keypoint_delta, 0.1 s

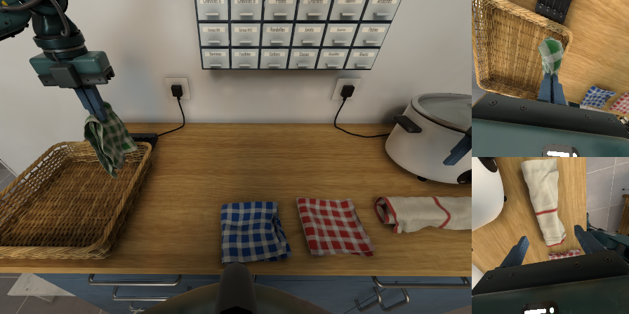R 479 303 274, -1 100 1, -1 1 -100, 91. L -301 223 389, -1 100 0, 99 1 11, 3. Base. Head 0 42. Camera 1358, 0 67 74, 100 0 0

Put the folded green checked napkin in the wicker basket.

R500500500 L488514498496500500505500500 B500500500
